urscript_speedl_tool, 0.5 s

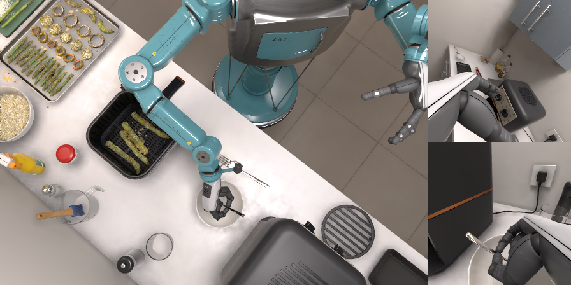R 48 1144 -2, 54 77 -32, -52 0 -86, 0, tips 18 36 106, 20 52 108, 6 45 65. L 368 773 194, -81 26 -53, -59 -26 77, 96, tips 15 12 123, 21 -106 124, 4 -106 125. Camera 1221, 0 98 18, 100 0 0

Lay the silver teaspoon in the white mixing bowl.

speedl(in_tool([-0.045, 0.001, 0.040, 0.00, 0.00, 0.00]), a=5) # right
rq_move(255) # right
set_thumb([0.000, 0.000, 0.000]) # right
set_index([0.000, 0.000, 0.000]) # right
set_middle([0.000, 0.000, 0.000]) # right
speedl(in_tool([0.000, 0.000, 0.000, 0.00, 0.00, 0.00]), a=5) # left
rq_move(0) # left
set_thumb([0.000, 0.000, 0.000]) # left
set_index([0.000, 0.000, 0.000]) # left
set_middle([0.000, 0.000, 0.000]) # left
